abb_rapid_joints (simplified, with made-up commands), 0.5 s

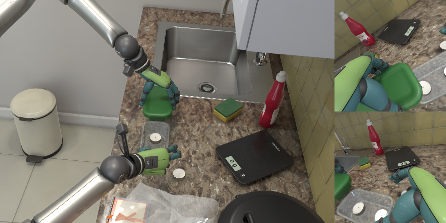R joints 56 3 -56 72 50 -41 57, 635 202 103, -10 77 -63, 98 19 8, 92, tips 15 -5 124, 24 102 125, 7 102 125, -10 40 66, -21 40 60. L joints -45 124 25 98 -96 29 -128, 599 387 124, 3 -11 -99, -99 -12 -2, 93, tips 16 8 124, 21 -101 126, 3 -100 126, -13 -100 122, -28 -106 101. Camera 754 -594 1024, -9 72 -69, 98 18 6
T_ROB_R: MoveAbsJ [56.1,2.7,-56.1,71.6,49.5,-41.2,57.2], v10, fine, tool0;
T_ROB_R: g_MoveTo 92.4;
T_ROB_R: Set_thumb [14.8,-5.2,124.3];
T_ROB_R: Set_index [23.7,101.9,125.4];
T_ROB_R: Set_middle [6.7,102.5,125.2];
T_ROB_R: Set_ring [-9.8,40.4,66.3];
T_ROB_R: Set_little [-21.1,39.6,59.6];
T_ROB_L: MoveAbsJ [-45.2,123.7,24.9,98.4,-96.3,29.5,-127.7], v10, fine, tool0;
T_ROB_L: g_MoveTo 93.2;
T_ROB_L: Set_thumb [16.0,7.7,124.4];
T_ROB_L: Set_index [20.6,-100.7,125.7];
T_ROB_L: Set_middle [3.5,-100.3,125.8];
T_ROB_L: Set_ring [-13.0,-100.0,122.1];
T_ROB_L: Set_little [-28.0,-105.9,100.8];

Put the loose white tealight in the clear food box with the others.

T_ROB_R: MoveAbsJ [66.9,-0.2,-63.2,62.6,53.4,-46.1,42.6], v100, fine, tool0;
T_ROB_R: g_MoveTo 55.4;
T_ROB_R: Set_thumb [15.0,17.1,124.4];
T_ROB_R: Set_index [23.7,86.6,125.5];
T_ROB_R: Set_middle [6.7,87.5,125.2];
T_ROB_R: Set_ring [-9.9,40.3,65.6];
T_ROB_R: Set_little [-20.9,39.6,59.7];
T_ROB_L: MoveAbsJ [-43.2,115.7,24.2,91.7,-84.4,31.2,-149.4], v200, fine, tool0;
T_ROB_L: g_MoveTo 78.6;
T_ROB_L: Set_thumb [13.9,-30.3,126.4];
T_ROB_L: Set_index [20.6,-80.8,128.7];
T_ROB_L: Set_middle [4.4,-91.3,126.5];
T_ROB_L: Set_ring [-12.8,-94.1,122.9];
T_ROB_L: Set_little [-28.2,-105.6,101.1];
